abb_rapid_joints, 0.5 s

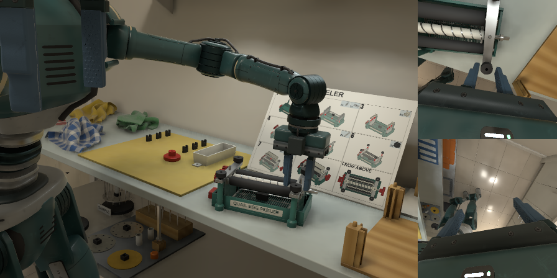R joints 12 116 13 117 -55 99 -150, 303 -373 1243, 0 0 -100, 0 -100 0, 110. L joints 80 28 -89 72 83 -84 113, 556 164 959, 0 0 -100, 93 -36 0, 35. Torso joints 475. Base. Camera 481 -707 1304, -14 95 -28, 99 16 4
T_ROB_R: MoveAbsJ [11.9,116.3,12.8,116.8,-55.1,99.2,-150.1], vmax, fine, tool0;
T_ROB_R: g_MoveTo 110.0;
T_ROB_L: MoveAbsJ [80.0,28.3,-88.8,72.3,82.5,-83.9,113.4], vmax, fine, tool0;
T_ROB_L: g_MoveTo 35.0;
Set_torso [475.0];
Set_base [0.0,0.0,0.0];

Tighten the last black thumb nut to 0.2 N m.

T_ROB_R: MoveAbsJ [12.0,116.2,12.7,116.9,-55.2,99.1,-150.0], vmax, fine, tool0;
T_ROB_L: MoveAbsJ [79.4,28.5,-88.1,72.8,81.7,-84.0,165.4], vmax, fine, tool0;
Set_base [0.2,0.1,0.0];
